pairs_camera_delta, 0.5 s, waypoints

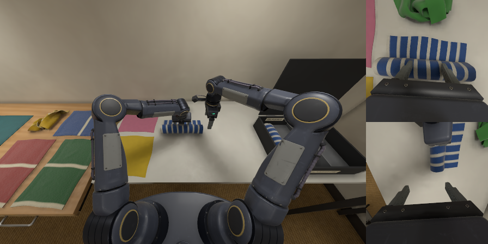R 143 -12 693, 0 66 76, 0 -76 66, 95. L -9 7 814, 0 36 93, 100 0 0, 75. Base. Head 0 49. Camera 687, 0 -66 -75

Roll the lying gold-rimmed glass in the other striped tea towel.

R: position x=+0 y=+0 z=+0 rotation rx=-0.2 ry=+0.2 rz=+0.2 | L: position x=+0 y=+6 z=-32 rotation rx=+0.0 ry=-0.1 rz=+0.1 | base forward=+0 left=+0 turn_left=+0.0 | head pan=-0.2 tilt=+0.0
